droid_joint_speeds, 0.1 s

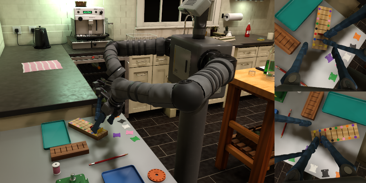R joints 86 26 -97 112 -144 77 -144, 536 23 927, 40 29 -87, 58 -81 0, 8. L joints 90 44 -104 115 -122 57 -172, 528 72 921, 29 -41 -86, -81 -58 0, 92. Camera 681 1078 1493, -28 -89 -37, -96 30 2

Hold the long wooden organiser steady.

[-0.01, -0.01, -0.01, -0.01, -0.01, -0.01, 0.00, 0.93, -0.02, -0.02, 0.00, -0.03, -0.01, -0.02, 0.00, 0.26]
